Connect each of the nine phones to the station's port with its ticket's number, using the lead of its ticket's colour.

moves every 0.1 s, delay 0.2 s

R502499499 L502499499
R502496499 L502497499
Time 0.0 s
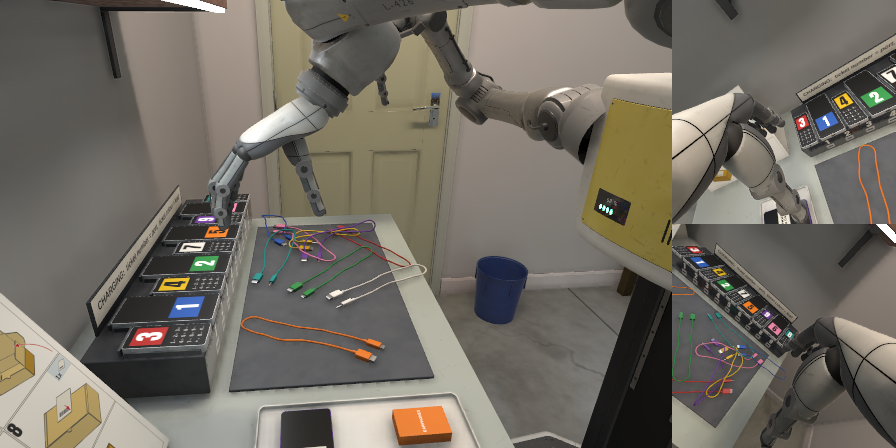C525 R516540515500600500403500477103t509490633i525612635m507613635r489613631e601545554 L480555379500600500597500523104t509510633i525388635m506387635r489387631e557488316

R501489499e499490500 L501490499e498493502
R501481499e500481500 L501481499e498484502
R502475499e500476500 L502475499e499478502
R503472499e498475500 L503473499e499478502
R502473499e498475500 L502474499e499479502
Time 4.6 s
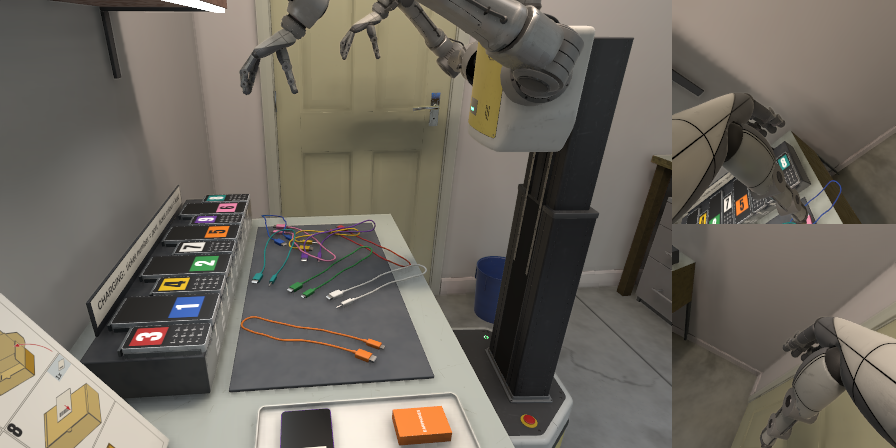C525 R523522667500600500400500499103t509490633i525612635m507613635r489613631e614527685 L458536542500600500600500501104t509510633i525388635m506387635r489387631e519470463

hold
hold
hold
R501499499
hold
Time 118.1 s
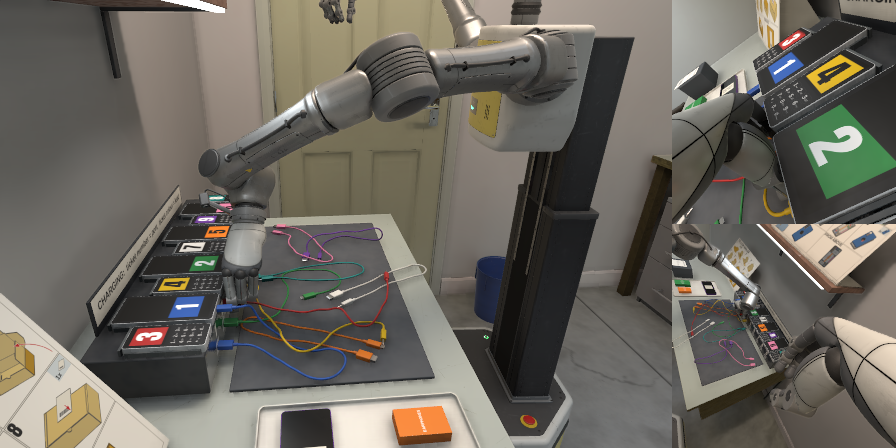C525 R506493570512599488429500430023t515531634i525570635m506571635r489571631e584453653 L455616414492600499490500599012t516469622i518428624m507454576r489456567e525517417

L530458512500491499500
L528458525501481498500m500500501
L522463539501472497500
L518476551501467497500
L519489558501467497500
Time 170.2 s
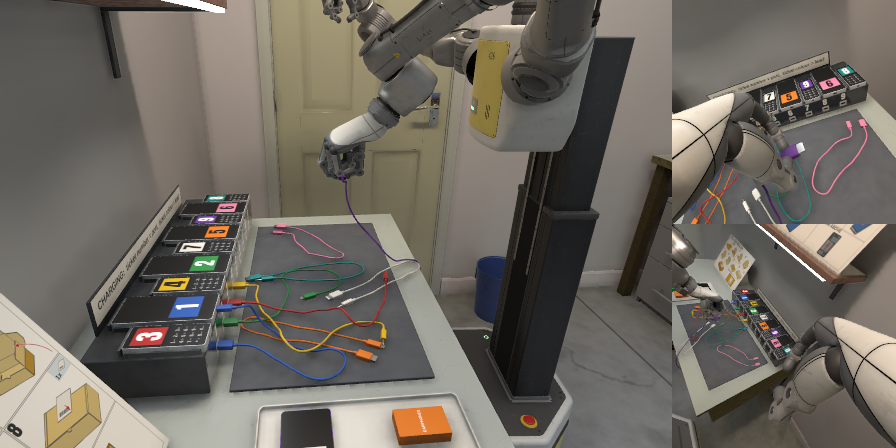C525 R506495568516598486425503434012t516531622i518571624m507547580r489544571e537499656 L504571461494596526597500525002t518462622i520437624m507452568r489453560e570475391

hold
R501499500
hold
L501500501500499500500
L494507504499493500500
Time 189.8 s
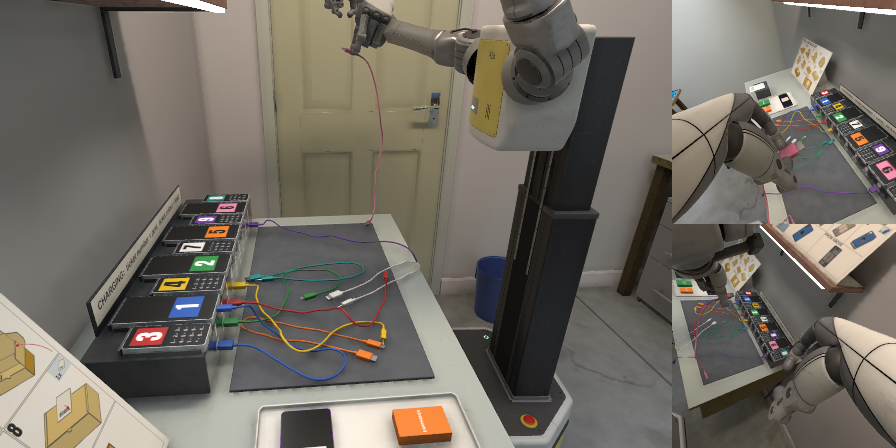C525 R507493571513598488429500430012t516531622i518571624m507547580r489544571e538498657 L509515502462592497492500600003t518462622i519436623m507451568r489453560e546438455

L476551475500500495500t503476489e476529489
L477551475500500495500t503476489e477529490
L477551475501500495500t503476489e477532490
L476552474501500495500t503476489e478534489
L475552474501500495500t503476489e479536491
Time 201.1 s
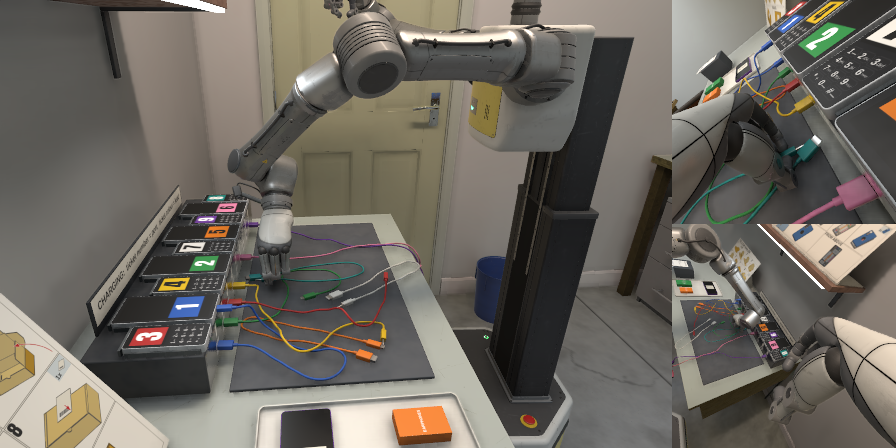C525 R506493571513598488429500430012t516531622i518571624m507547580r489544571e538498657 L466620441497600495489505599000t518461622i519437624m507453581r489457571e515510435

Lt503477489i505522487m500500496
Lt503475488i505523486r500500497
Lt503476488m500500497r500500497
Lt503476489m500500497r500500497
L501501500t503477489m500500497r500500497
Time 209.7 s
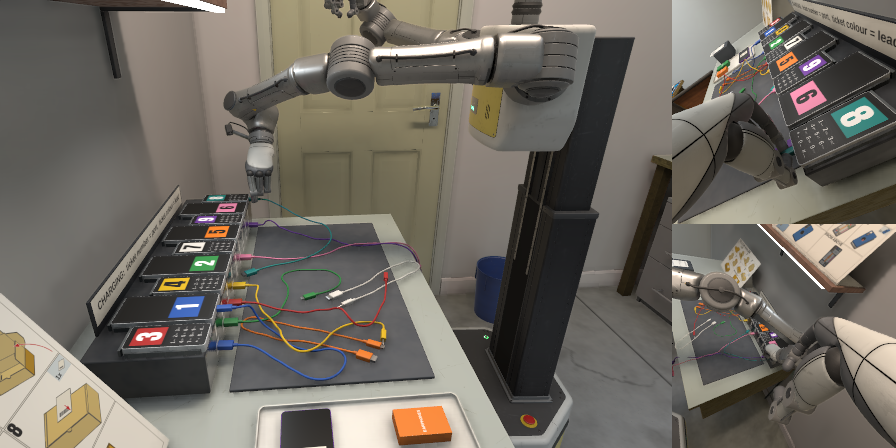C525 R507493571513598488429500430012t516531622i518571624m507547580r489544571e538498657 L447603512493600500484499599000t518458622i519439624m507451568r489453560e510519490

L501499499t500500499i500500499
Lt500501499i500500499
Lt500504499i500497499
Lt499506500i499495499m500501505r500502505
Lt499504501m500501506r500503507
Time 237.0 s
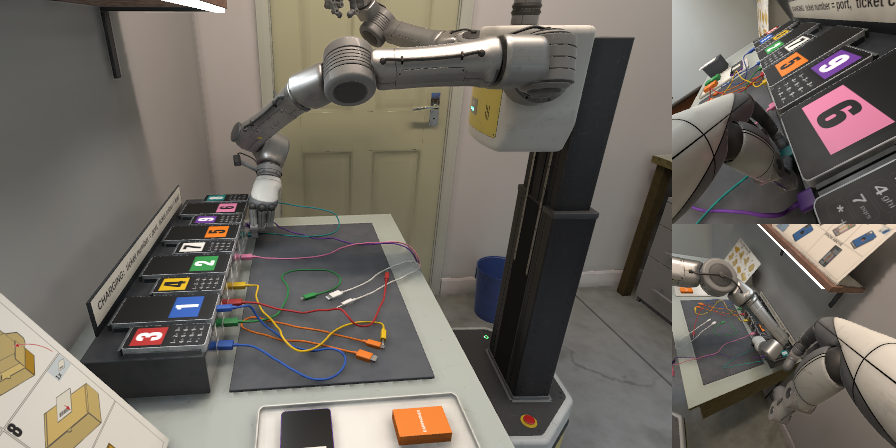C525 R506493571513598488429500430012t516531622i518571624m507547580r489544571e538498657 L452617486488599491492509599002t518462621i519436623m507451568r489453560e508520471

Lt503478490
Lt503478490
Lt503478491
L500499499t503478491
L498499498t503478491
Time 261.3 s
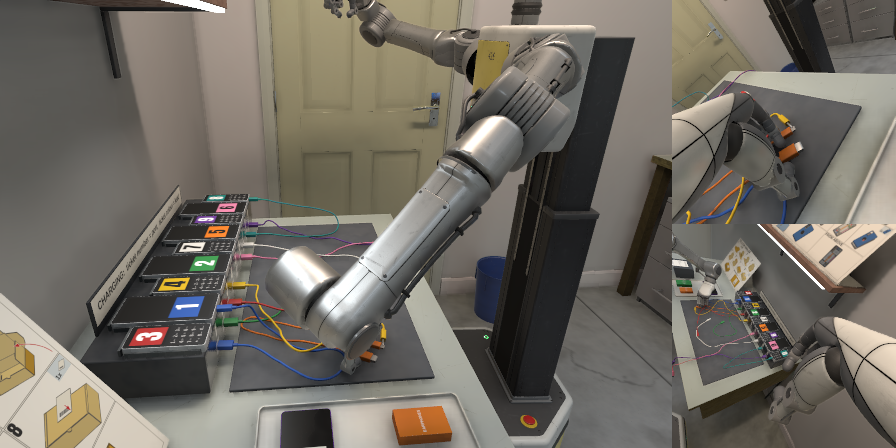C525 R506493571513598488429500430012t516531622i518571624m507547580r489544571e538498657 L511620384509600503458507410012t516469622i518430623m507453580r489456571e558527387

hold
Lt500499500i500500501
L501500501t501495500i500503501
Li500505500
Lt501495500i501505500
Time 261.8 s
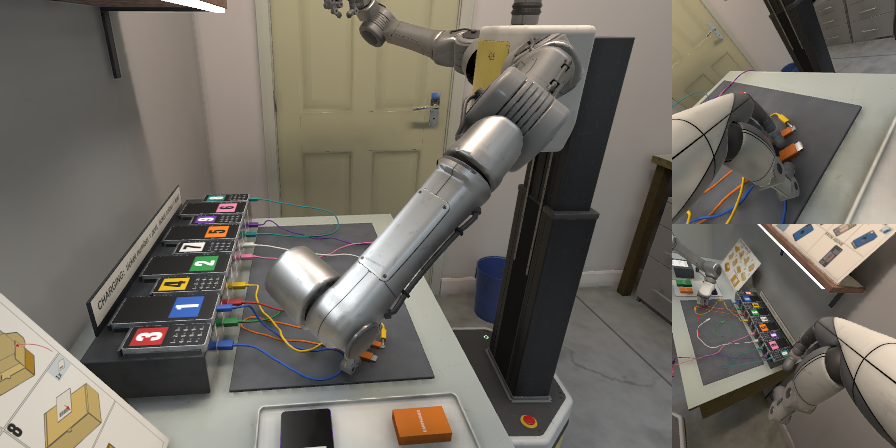C525 R506493571513598488429500430012t516531622i518571624m507547580r489544571e538498657 L510620384509600503458507410011t516469622i518430624m507453580r489456571e558527388

L501500502t501495500i501506500
Lt501495500i501505500
Lt500497499i500503498
Lt501487495i502513493m500500498r500500498
Lt502478491i504521488m500500496r500500497
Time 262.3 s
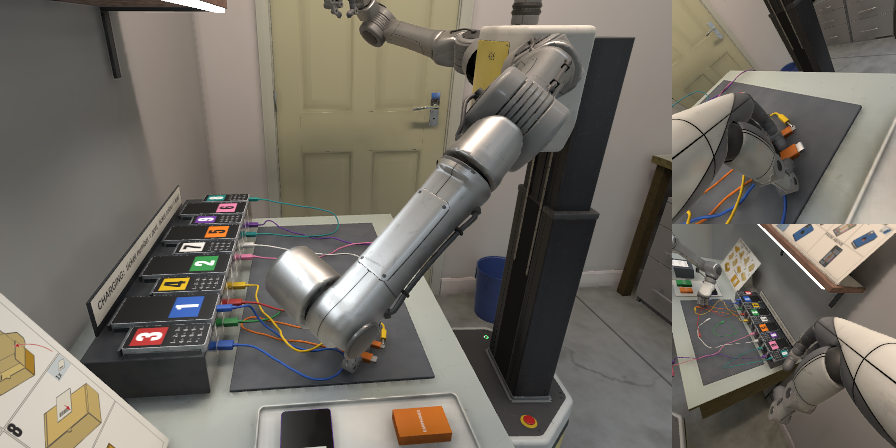C525 R506493571513598488429500430012t516531622i518571624m507547580r489544571e538498657 L510620384509600503458506410004t517464623i519436625m507453580r489456571e558527388

Lt503475490i505523487r500500497
Lt503475490m500500497r500500497
Lt503475489m500500497r500500497
Lt503475489m500500497r500500497
Lt503475489m500500497r500499497
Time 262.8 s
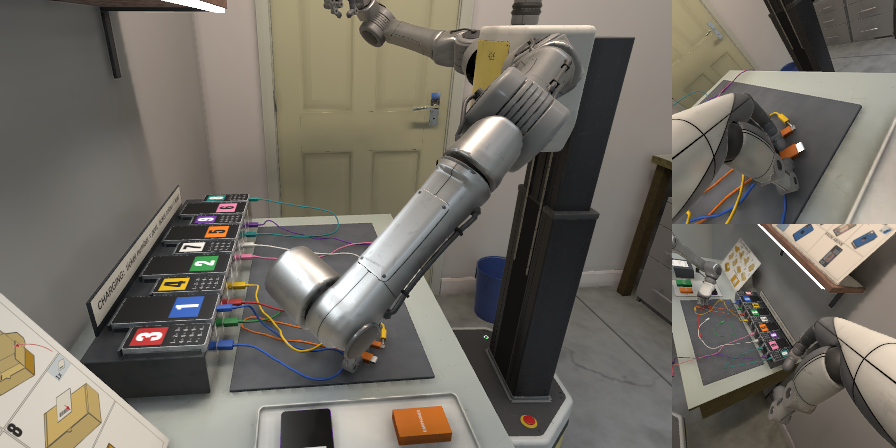C525 R506493571513598488429500430012t516531622i518571624m507547580r489544571e538498657 L510620384509600503458506410002t517464622i519438623m507453576r489456567e558527388

Lt503475489m500500497r500499497
L501497501t503475489m500500497r500499497
L501493501t503475489m500500497r500499497
L501487501t503475489m500499497
L502483501t503475489r500499498
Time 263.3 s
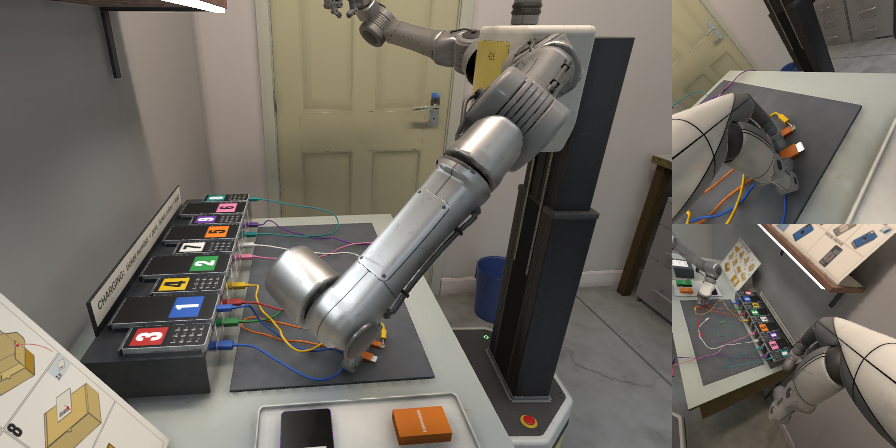C525 R506493571513598488429500430012t516531622i518571624m507547580r489544571e538498657 L510620384509600503458506410002t517464622i519437623m507453571r489455562e558527388

L502486501t503475489m500499499r500499499
Lt503475489m500499499
Lt503475489
Lt503475489
Lt503475489
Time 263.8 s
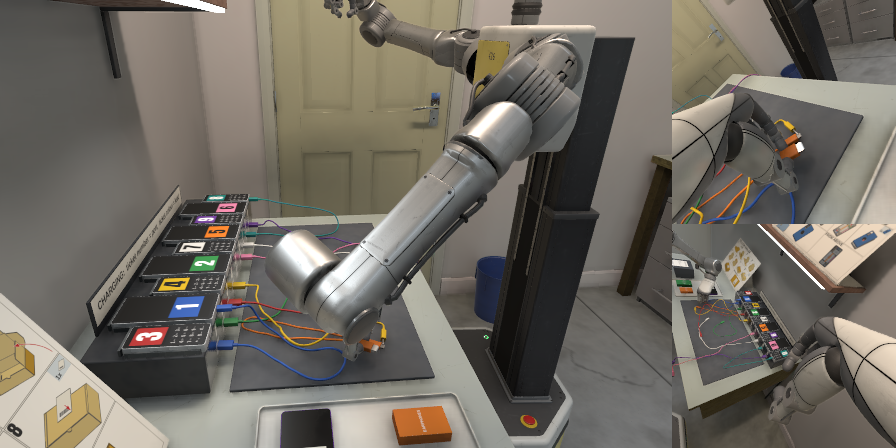C525 R506493571513598488429500430012t516531622i518571624m507547580r489544571e538498657 L511615384509600503458506410003t517464622i519437623m507451568r489453560e559523386

Lt503475489
L501498502t503475489
L501498503t503475489
Lt503475489
Lt503475489
Lt503475489
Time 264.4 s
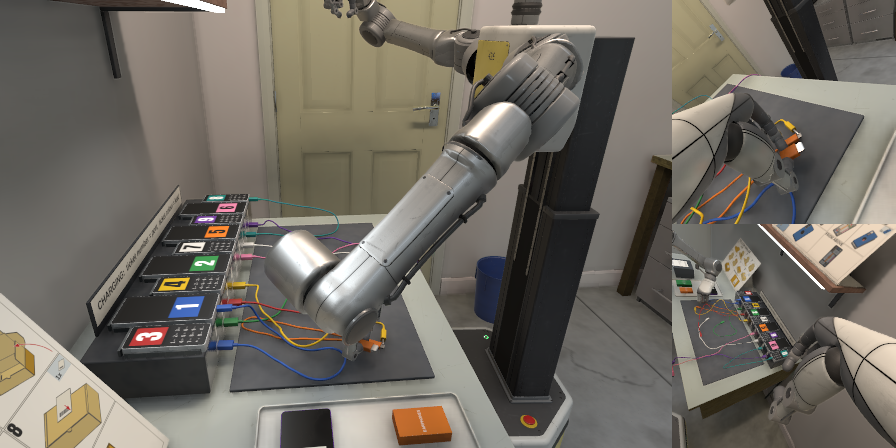C525 R506493571513598488429500430012t516531622i518571624m507547580r489544571e538498657 L510615384509600503458506410003t517463622i519437623m507451567r489453560e559523386

Lt503475489
Lt503475489
Lt503475489e501508500
Lt503475489e505512499
L501499501t503475489e506515499
Lt503475489e504518499
Lt503475489e505516500
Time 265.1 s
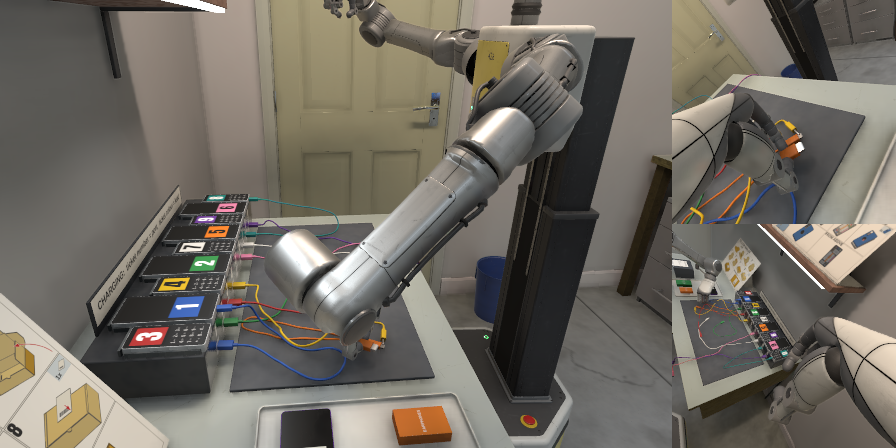C525 R506493571513598488429500430012t516531622i518571624m507547580r489544571e538498657 L510615384509600503458506410003t517463622i519437623m507451567r489453560e561525386

Lt503475489e504517500
Lt503475489e505516501
Lt503475489e502517501
L507496499500503500500t503475489
L518491496499507500500t503475489e512496494
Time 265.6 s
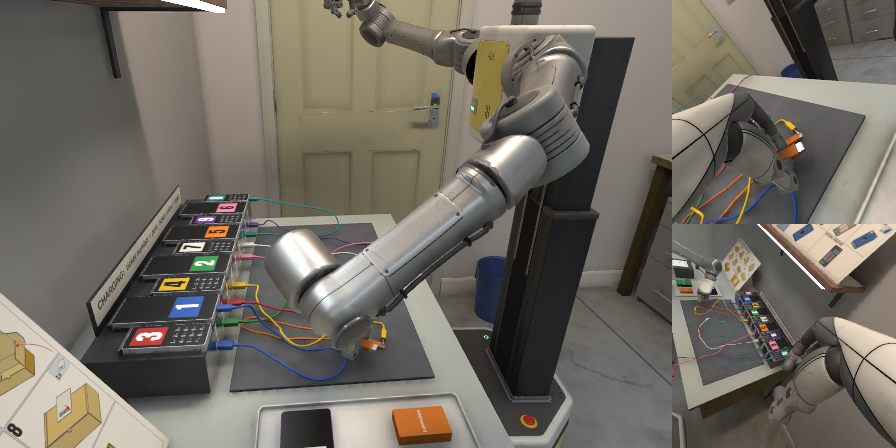C525 R506493571513598488429500430012t516531622i518571624m507547580r489544571e538498657 L510615384509600503458506410003t517463622i519437623m507451567r489453560e564532385

L530485492498511501500t503475489
L541480488498515502500t503475489
L546474487498520502500t503475489
L545468489498524501500t503475489
L539463493498527500500t503475489
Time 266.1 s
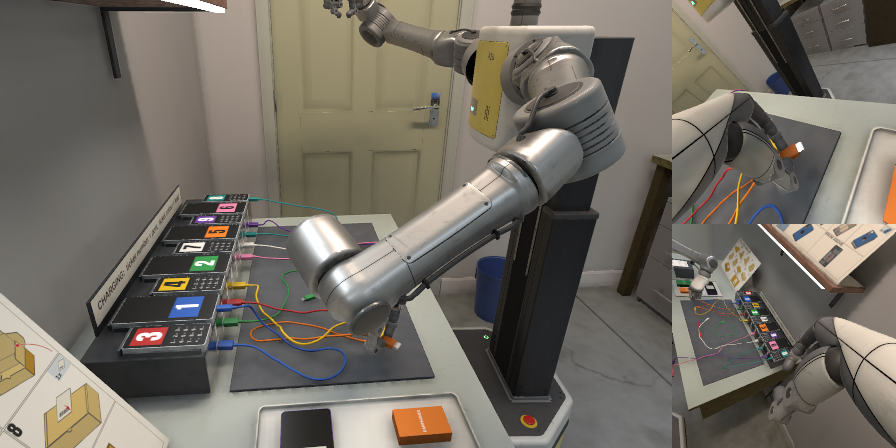C525 R506493570513598488429501430012t516531622i518571624m507547580r489544571e538498657 L521610381507600499444503417003t517463622i519437623m507451567r489453560e575527380

L531458498499530500500t503475489
L524456502500532500500t503475489
L519454504500532499500t503475489
L516454506499532499500t503475489
L514454506499531499500t503475489
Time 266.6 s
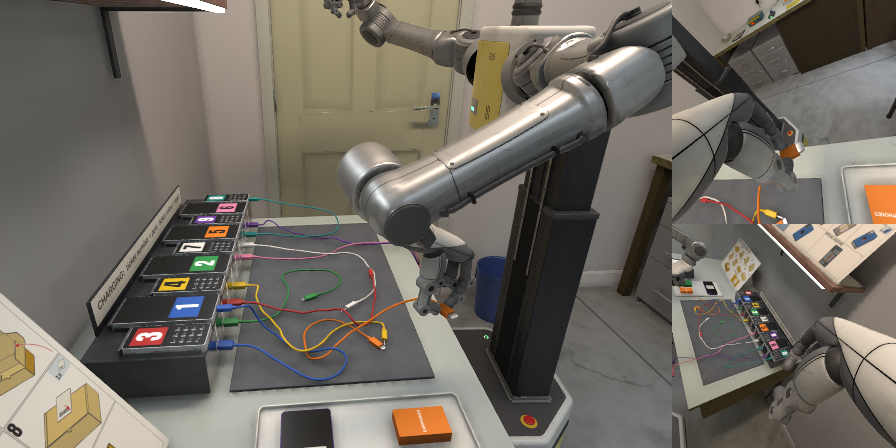C525 R506493571513598488429501430012t516531622i518571624m507547580r489544571e538498657 L540590377502600493411499455003t517463622i519437623m507451567r489453560e590506377

L512454507499531499500t503475489
L509453508498531499500t503475489
L506455509497529499500t503475489
L502460509496525500500t503475489
L500464509496522501500t503475489
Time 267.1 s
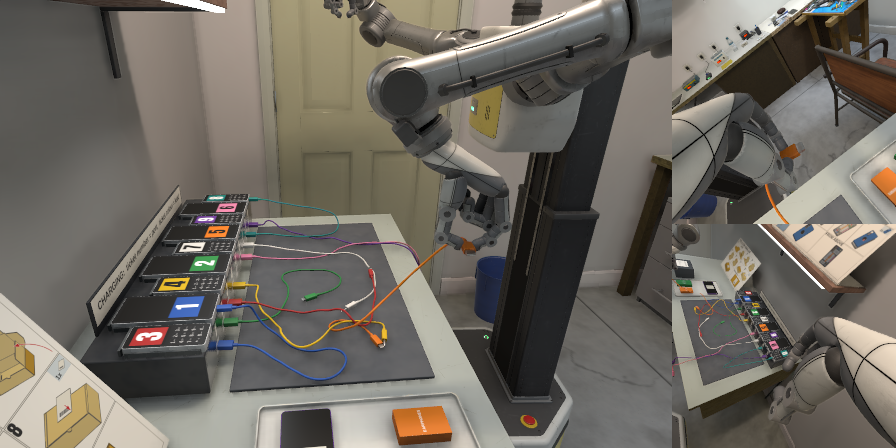C525 R506493571513598488429501430012t516531622i518571624m507547580r489544571e538498657 L546566380498600491401499512003t517463622i519437623m507451567r489453560e600492379

L498469508496519501500t503475489
L497474507497515501500t503475489e503489504
L496478506497512502500t503475489e501488505
L496479507497512502500t503475489e501487506
L495478507496512502500t503475489
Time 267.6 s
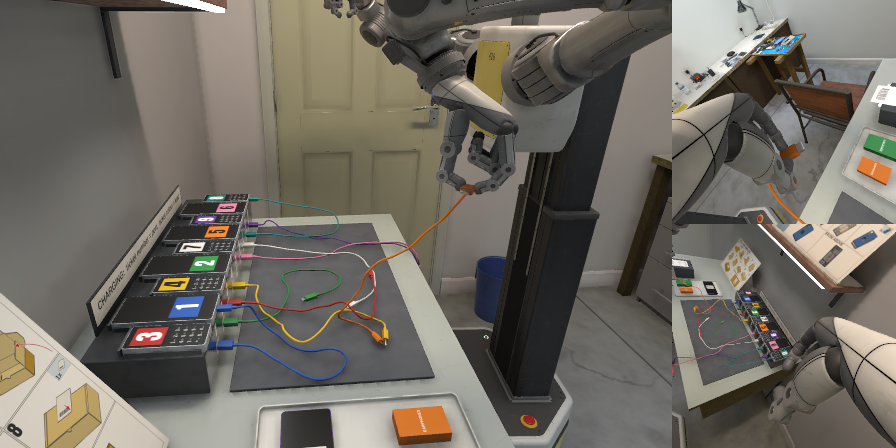C525 R506493571513598488429500430012t516531622i518571624m507547580r489544571e538498657 L545548384492599486413500549003t517463622i519437623m507451567r489453560e606485381

L494471509496516504500t503475489
L491459512495523506500t503475489
L489450514494528507500t503475489
L488448516494529508500t503475489
L484456519495529508500t503475489
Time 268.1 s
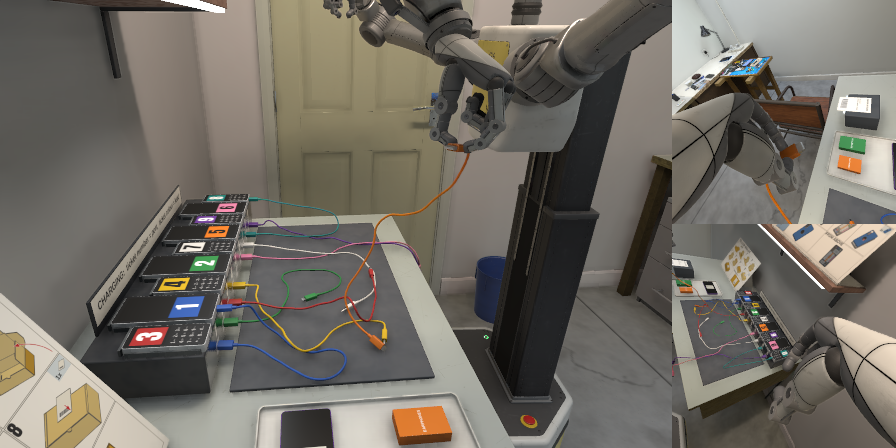C525 R506493570513598488429501430012t516531622i518571624m507547580r489544571e538498657 L540534387481597482431500572003t517463622i519437623m507451567r489453560e610475385

L476469525497528507500t503475489
L475484524499522505500t503475489
L483497515500511503500t503475489
L491504508500504501500t503475489
L496505506t503475489
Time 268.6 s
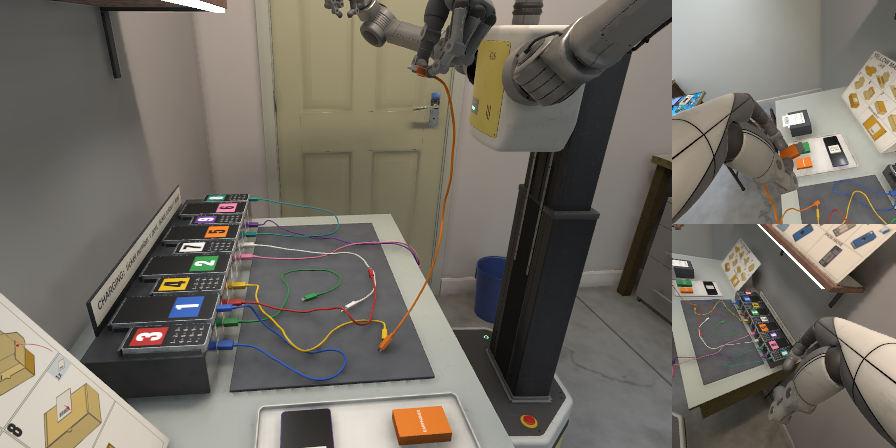C525 R507493571513598488429500430012t516531622i518571624m507547580r489544571e538498657 L529514399463592489474501597003t517463622i519437623m507451567r489453560e616471388

L497505506501501500500t503475489
L497505506501501500500t503475489
L496505506t503475489
L495505506500501500500t503475489
L495506505t503475489
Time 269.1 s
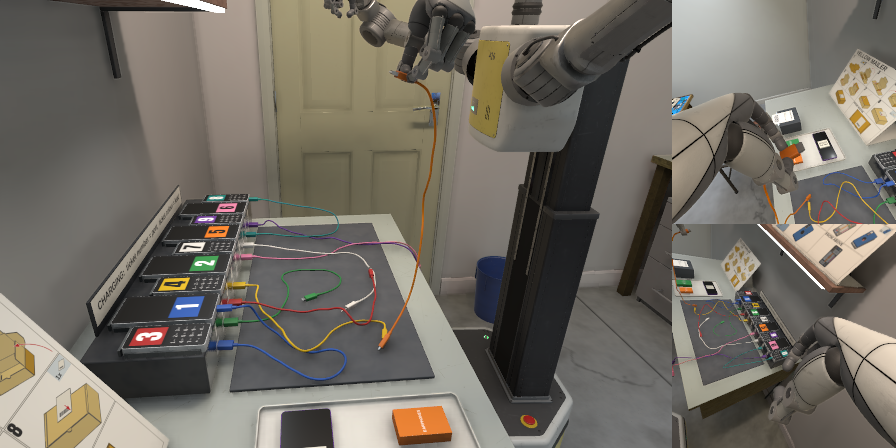C525 R506493571513598488429500430012t516531622i518571624m507547580r489544571e538498657 L525517402462592492478500598003t517463622i519437623m507451567r489453560e610477385

L496506505500501500500t503475489e482516494
L496505506500501500500t503475489e487505498
L494506510500502499500t503475489e483502500
L489511515500503498500t503475489e476503500
L484515518500503498500t503475489e469503502
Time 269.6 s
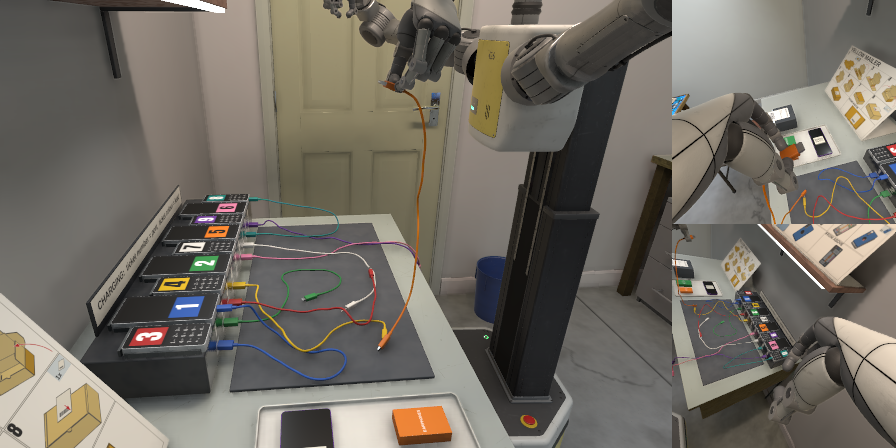C525 R506493570513598488429501430012t516531622i518571624m507547580r489544571e538498657 L522520405462592492480500598003t517463622i519437623m507451567r489453560e601485381

L482518518500502498500t503475489
L479523522500503498500t503475489
L474529528501504498500t503475489e452512508
L470533531501504497500t503475489e449509512
L470534531501504497500t503475489e452502516
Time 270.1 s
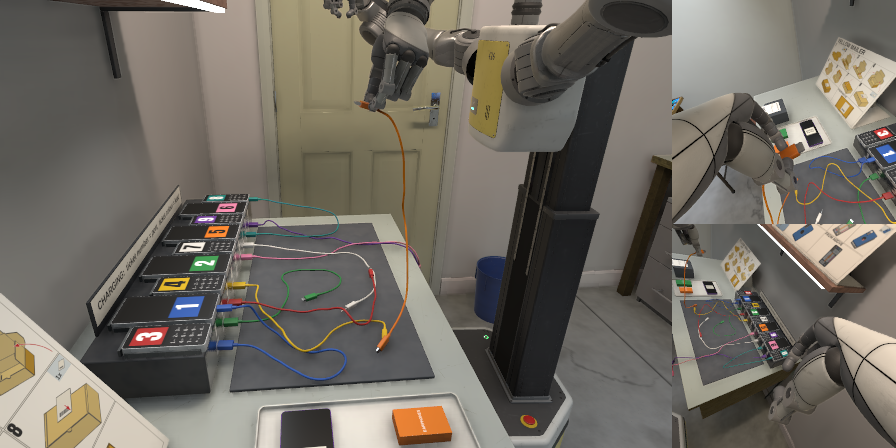C525 R506493571513598488429500430012t516531622i518571624m507547580r489544571e538498657 L513529414465594494485500599003t517463622i519437623m507451567r489453560e585488382

L471536528500504497500t503475489e455500519
L472539524500503496500t503475489e457505519
L473542520501502496500t503475489e459510520
L474544516502501496500t503475489
L475546513502500495500t503475489
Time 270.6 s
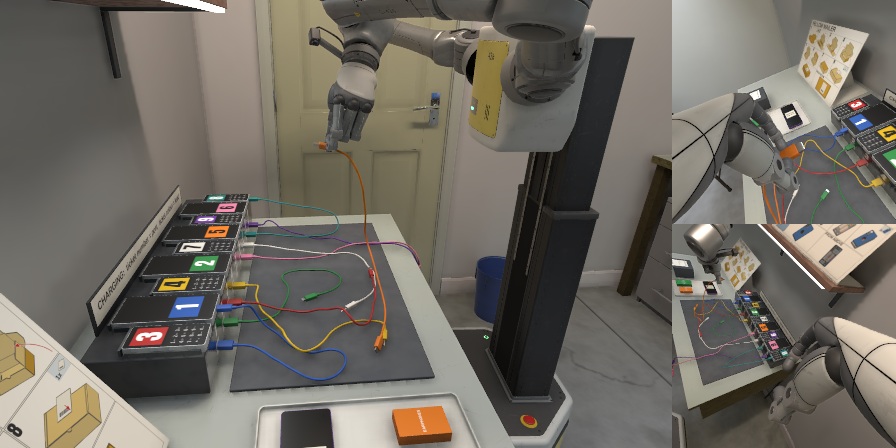C525 R506493571513598488429500430012t516531622i518571624m507547580r489544571e538498657 L496549429472596497491501600003t517463622i519437623m507451567r489453560e560490390

L476548512501500495500t503475489e466522520
L476548511501500495500t503475489
L475547512501500495500t503475489
L475547512501499495500t503475489
L476548512501499496500t503475489
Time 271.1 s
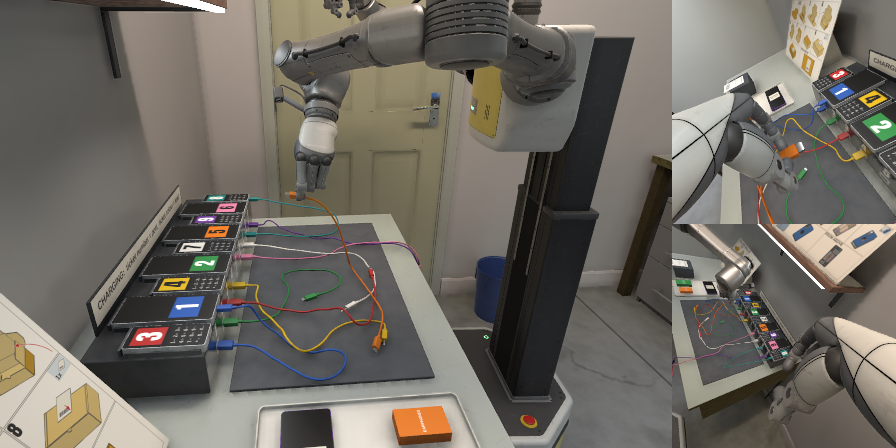C525 R506493571513598488429500430012t516531622i518571624m507547580r489544571e538498657 L482575437481598499492500600003t517463622i519437623m507451567r489453560e541500400

L476548511502500496500t503475489
L477548510502500496500t503475489
L480547507501500497500t503475489
L483545504501500498500t503475489
L484533501t503475489
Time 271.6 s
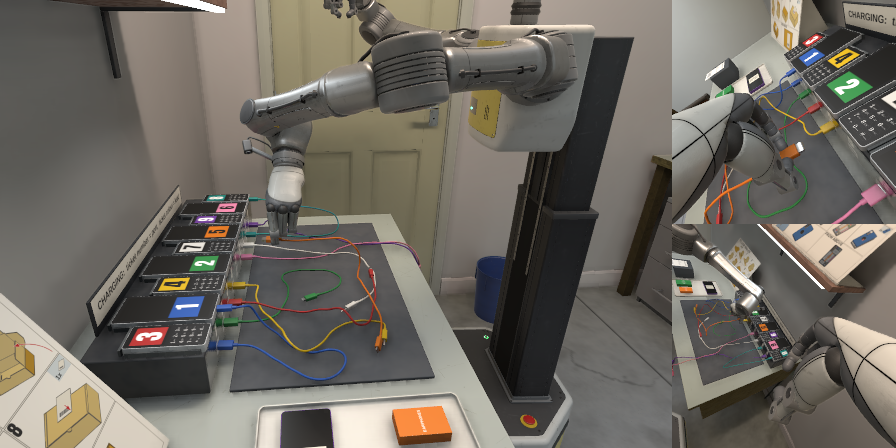C525 R506493571513598488429500430012t516531622i518571624m507547580r489544571e538498657 L469600443491600500491499600003t517463622i519437623m507451567r489453560e527517413

L486520499t503475489
L491508498t503475489
Lt503475489
Lt503475489
Lt503475489
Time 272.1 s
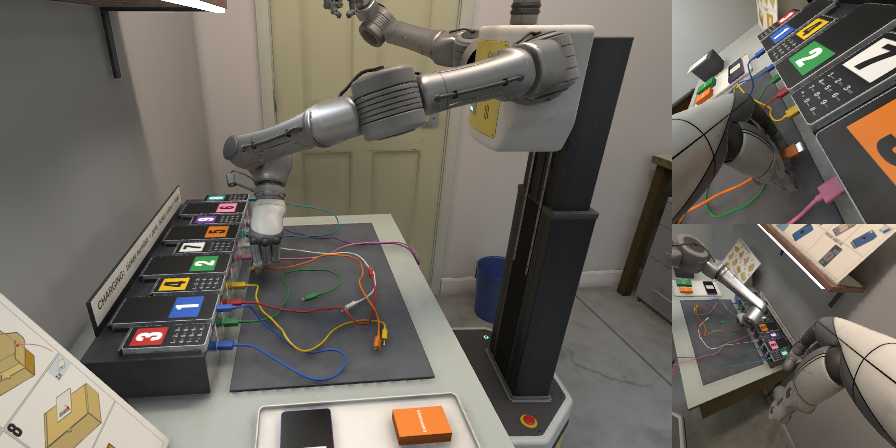C525 R506493571513598488429500430012t516531622i518571624m507547580r489544571e538498657 L461616444494600501491498600003t517463622i519437623m507451567r489453560e522527421

L501500500t503475489
Lt503475489
Lt503475489
L499499499t503475489
L497499499t503475489
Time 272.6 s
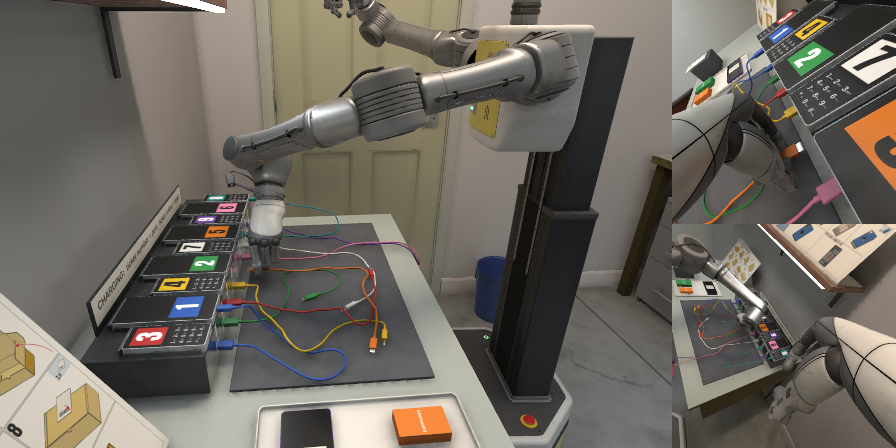C525 R506493571513598488429500430012t516531622i518571624m507547580r489544571e538498657 L460616444493600501491498600003t517463622i519437623m507451567r489453560e523527421

L497499499t503475489
L497499499499500501500t503475489
L497499499t503475489
L497499499t503475489
L497499498t503475489
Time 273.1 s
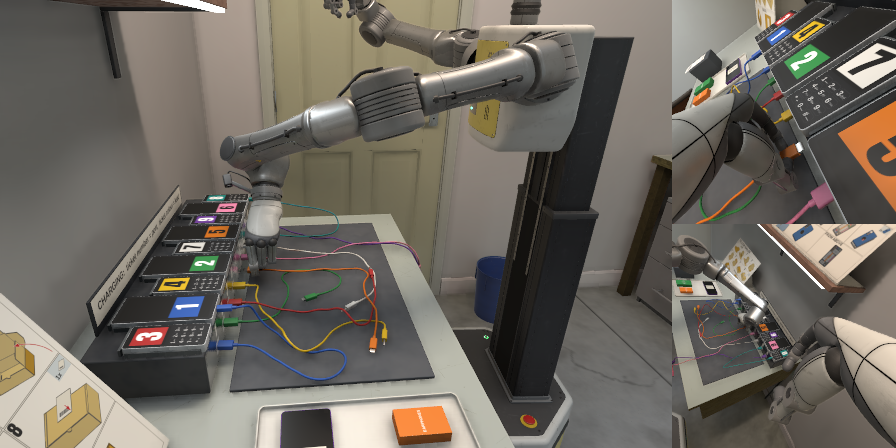C525 R506493571513598488429500430012t516531622i518571624m507547580r489544571e538498657 L459616444493600501491499600003t517463622i519437623m507451567r489453560e522528422

L497500498t503475489
L497500499t503475489
L498499500t503475489
L498498500t503475489
L498499500t503475489
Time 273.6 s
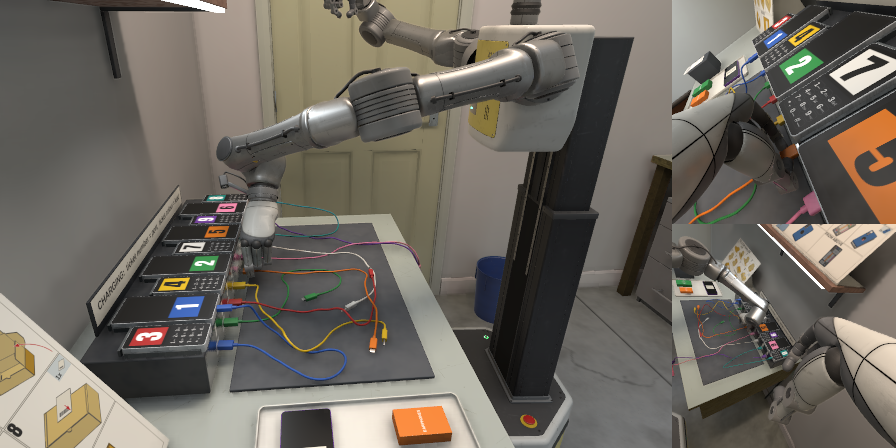C525 R506493571513598488429500430012t516531622i518571624m507547580r489544571e538498657 L457617443492600500491499600003t517463622i519437623m507451567r489453560e521528424

L498499500t503475489
L498499500t503475489
L496499500t503475489
L495500500t503475489
L494499500t503475489
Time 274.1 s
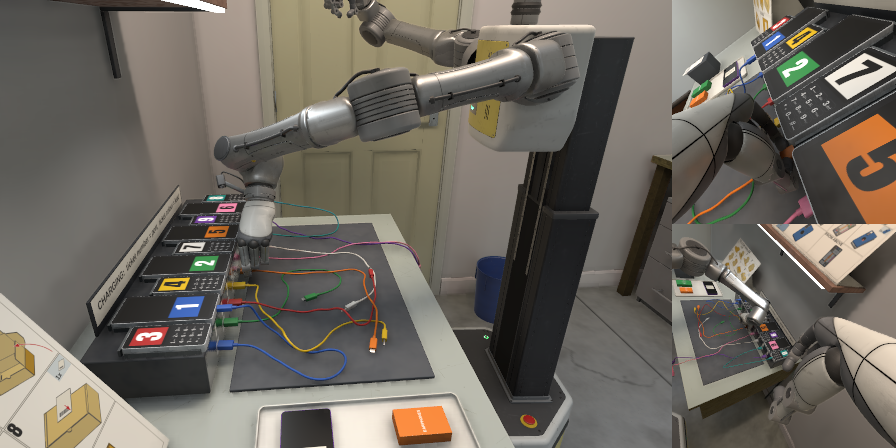C525 R506493571513598488429500430012t516531622i518571624m507547580r489544571e538498657 L455616443492600500490499600003t517463622i519437623m507451567r489453560e521528424

L494499499t503475489
L500500500t503475489
L501500500t503475489
Lt503476489
Lt503476489
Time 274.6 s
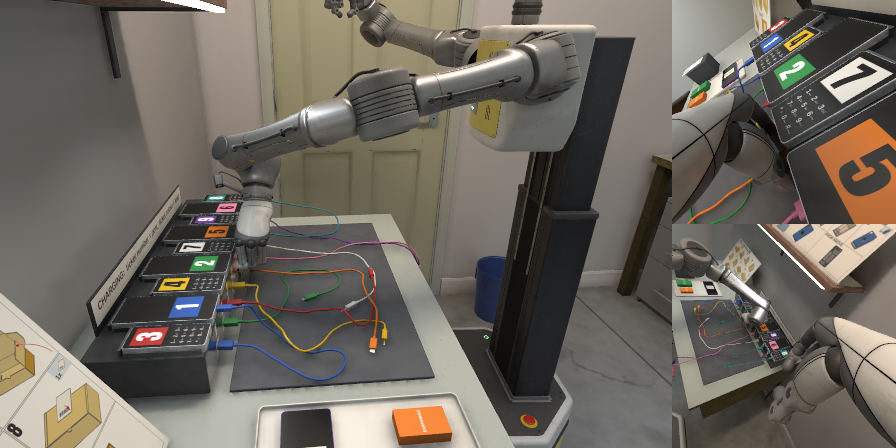C525 R507493571513598488429500430012t516531622i518571624m507547580r489544571e538498657 L454616443492600500491499600003t517463622i519437623m507451567r489453560e520528425

Lt503475489
Lt503475489
Lt503476489
Lt503476489
L499499500t503476489
L498499500t503475489
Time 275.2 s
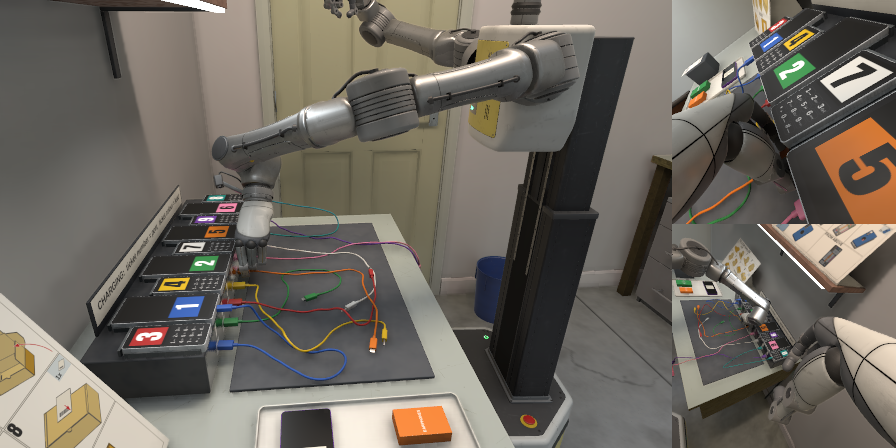C525 R506493571513598488429500430012t516531622i518571624m507547580r489544571e538498657 L454616443492600500491499600003t517463622i519437623m507451567r489453560e520528425

L497499500t503475489
L496499500t503475489
L495499500t502476489
L495499500t502476489
L496500500t502476489
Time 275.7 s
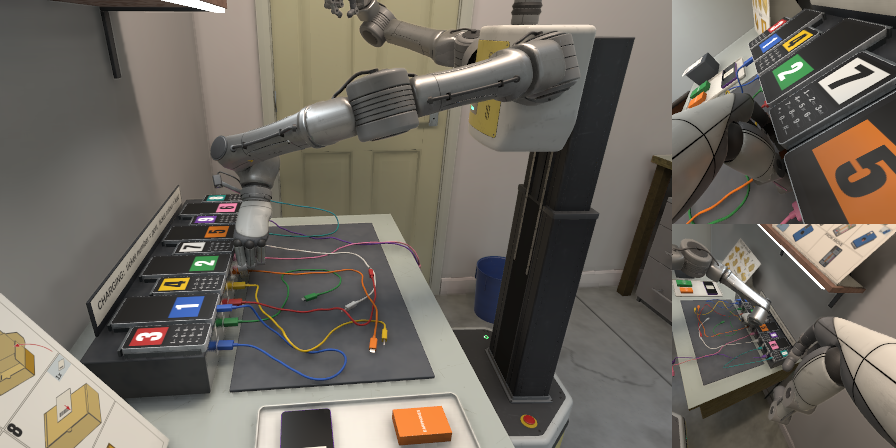C525 R507493571512598488429500430012t516531622i518571624m507547580r489544571e538498657 L453616443492600500490499600003t517463622i519437623m507451567r489453560e520529426

Lt502476489
Lt502475489
Lt502476489
L497500500t501485494i503514493
L499500500t500497499i500503499
L501500500t500501500i500499500
hold
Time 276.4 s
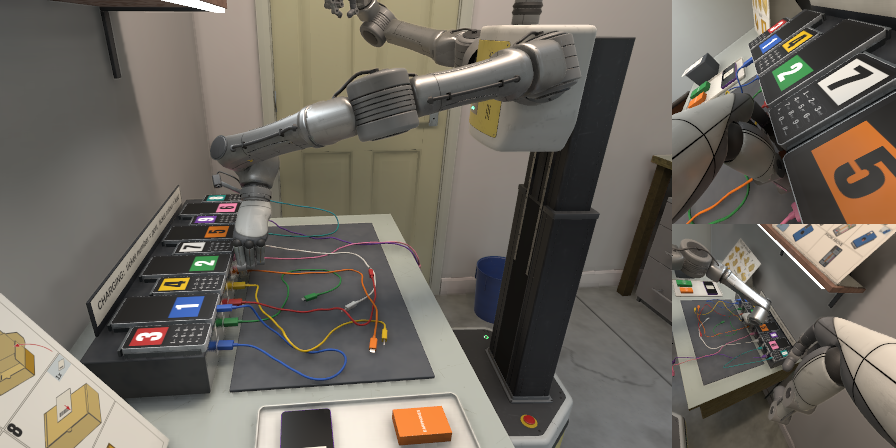C525 R507493571513598488429500430012t516531622i518571624m507547580r489544571e538498657 L453616443492600500490499600003t517463622i519437623m507451567r489453560e520529426

Lt500501500
Lt500501500i500500499
Lt499504500i499497500
Lt499505500i499494500m500501505r500502504
Li499494500m500501506r500503507
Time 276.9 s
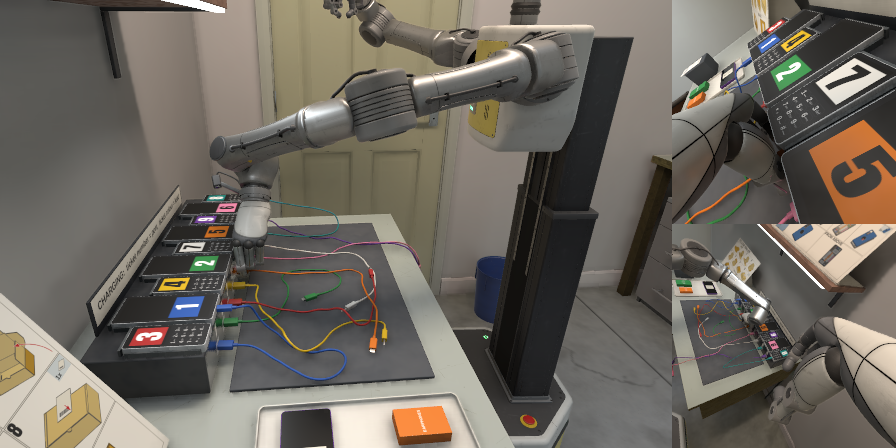C525 R506493571513598488429500430012t516531622i518571624m507547580r489544571e538498657 L453616443492600500491499600007t517465622i518434623m507451567r489453560e520528426

L502498500t500501500i500497500m500500506r500502508
L504490500m500500507r500501506
L508479500i500501500r500500504
L518470500500499500500m500501505
L527465500500498500500
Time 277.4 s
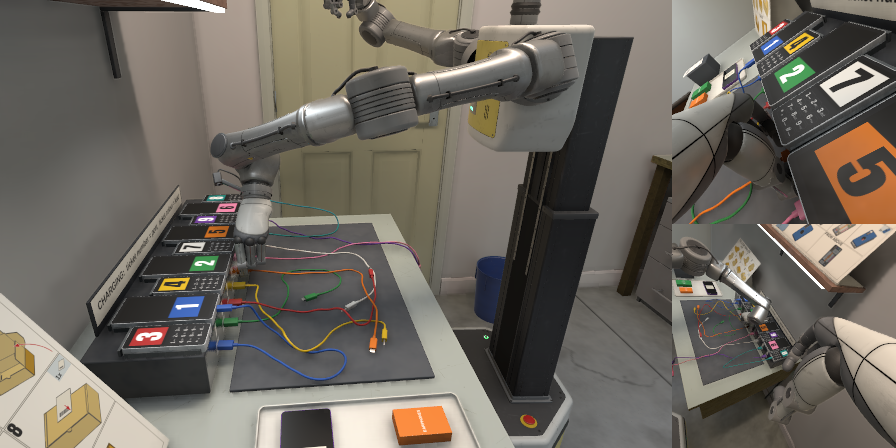C525 R506493571513598488429500430012t516531622i518571624m507547580r489544571e538498657 L454614443492600500491499600013t516469622i518428624m507452577r489456569e520527425

L530461496500494499500r500500501
L532460490500490497500
L537469484500487497500
L544483480500485497500e518486478
L546501478500484496500e517492480
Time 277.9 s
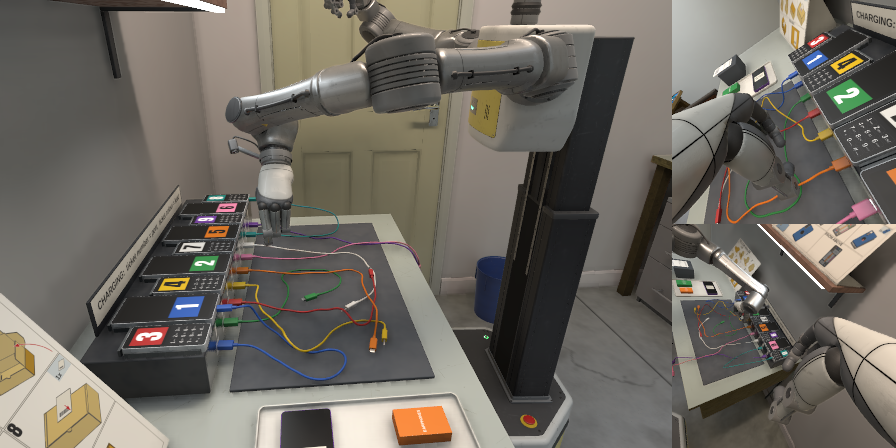C525 R506493571513598488429500430012t516531622i518571624m507547580r489544571e538498657 L468595440493600499480499598012t516469622i518429624m507453580r489456571e526516415

L544515478501485496500e515501483
Re498501499 L535526482501486496500e511512488
L526532487501488497500
L517527492500491498500
L513521495500493498500
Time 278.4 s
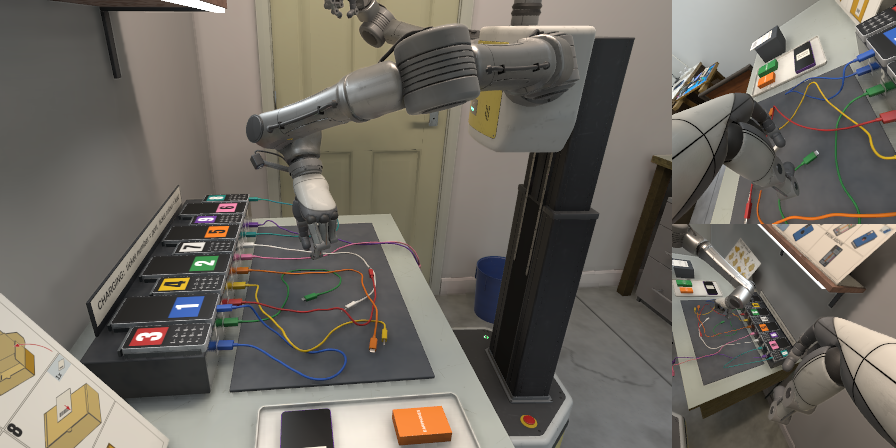C525 R506492571513598488429500430012t516531622i518571624m507547580r489544571e538499657 L489600430498600499455500589012t516469622i518429624m507453580r489456571e536514404

L508510497
L504503499
hold
hold
hold
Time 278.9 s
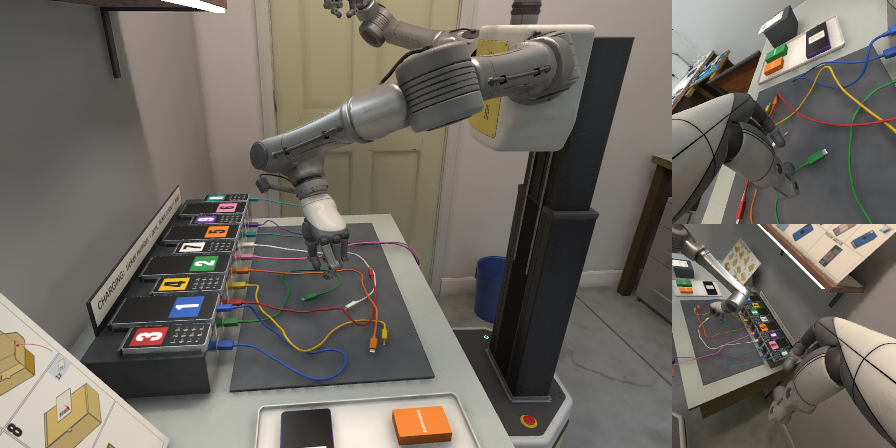C525 R506493571513598488429500430012t516531622i518571624m507547580r489544571e538498657 L494608428500600499448501585012t516469622i518429624m507453580r489456571e537519402

hold
hold
L501500499
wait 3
L496506498499500501500t500499500
L491514495497499501500t500496499i500504499m500500499r500500499
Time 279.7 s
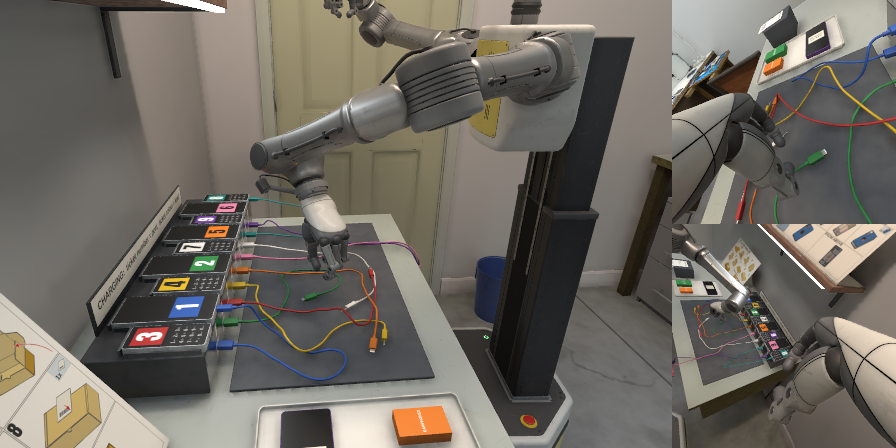C525 R506493571513598488429500430012t516531622i518571624m507547580r489544571e538498657 L494608428500600499448501586012t516469622i518429624m507453580r489456571e537519402

L491521495496499500500t500498500i500501500m499500500r501500500
L493523496497500501500t500497499i500503499r501500500
L496519497t500501500i500500501m500500501r500500501
L500512498
L501506500
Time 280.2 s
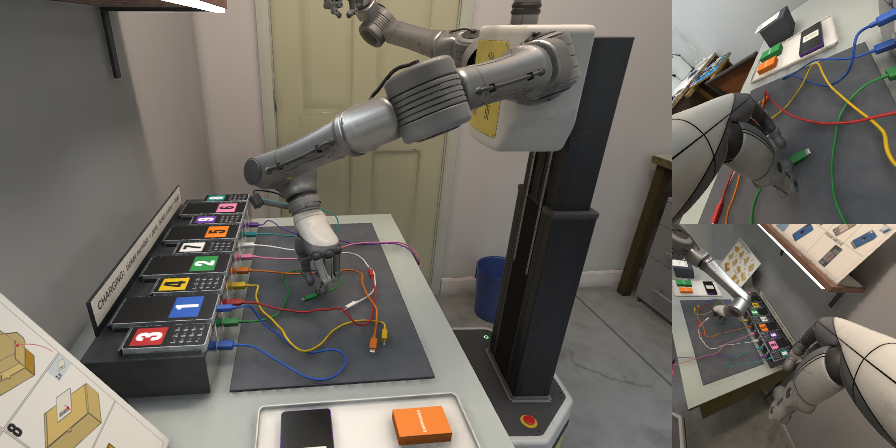C525 R506493571513598488429500430012t516531622i518571624m507547580r489544571e538498657 L490617426500600495448504585008t517466622i518431623m506453580r490456571e534524406

L501502500500500500500
L501499500i500501499
hold
hold
Lt500499500i500502500
